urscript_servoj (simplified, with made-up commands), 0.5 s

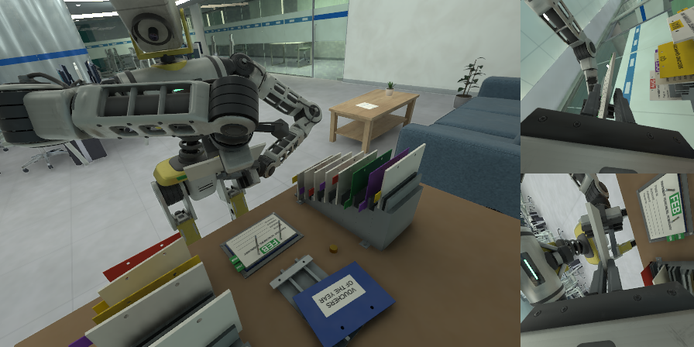R joints 101 16 -101 69 -35 105 -21, 386 -38 314, -70 18 -70, 68 -14 -72, 4. L joints 37 43 -88 116 -127 -41 -140, 325 -32 256, 32 -83 46, 68 -14 -72, 24. Torso joints 465. Base. Camera 795 -216 544, -71 45 -54, 59 80 -11
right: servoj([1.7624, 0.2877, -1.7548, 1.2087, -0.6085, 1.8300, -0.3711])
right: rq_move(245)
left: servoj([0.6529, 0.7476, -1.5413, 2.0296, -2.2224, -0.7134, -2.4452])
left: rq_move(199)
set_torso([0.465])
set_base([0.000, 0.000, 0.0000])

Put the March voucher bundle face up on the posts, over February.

right: servoj([1.7564, 0.2971, -1.7521, 1.2269, -0.6092, 1.8154, -0.3714])
right: rq_move(255)
left: servoj([0.6553, 0.7453, -1.5386, 2.0282, -2.2188, -0.7098, -2.4440])
left: rq_move(254)
set_base([0.000, 0.000, -0.0001])
